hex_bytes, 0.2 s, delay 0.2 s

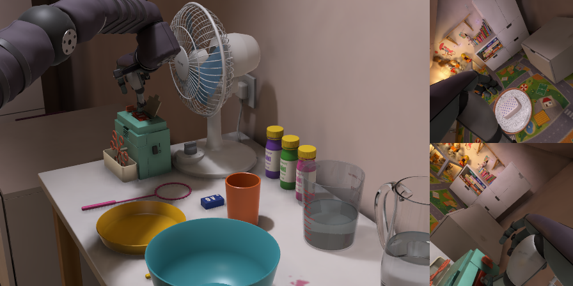R -209 535 1526, -7 93 36, -54 -34 77, 41, tips 16 2 139, 15 81 141, 7 35 80, -9 32 70, -22 32 62. L -792 357 1160, 0 100 0, 45 0 -89, 114, tips 15 24 137, 21 -109 141, 4 -109 141, -13 -110 136, -28 -111 118. Camera 1421, -1 40 92, 100 2 0

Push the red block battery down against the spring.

8017FA817800800800A6A800800800800800800800800800800800800800800800800800800800800800000800800800800800800800800800800800800800800800
